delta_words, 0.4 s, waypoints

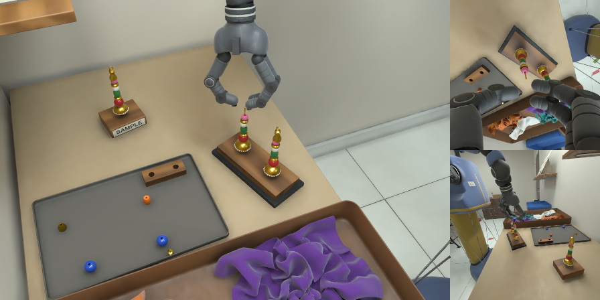R 43 632 690, 5 93 -36, 97 -14 -22, 19, tips 0 -21 159, 15 20 160, -15 20 160. Base. Camera 820, 1 75 66, 100 -1 0

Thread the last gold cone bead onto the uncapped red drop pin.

R left 130 down 44 near 76 tipaway 3 cw 26 tipright 1 open 1t500500500i500500500m500500500 B500500500
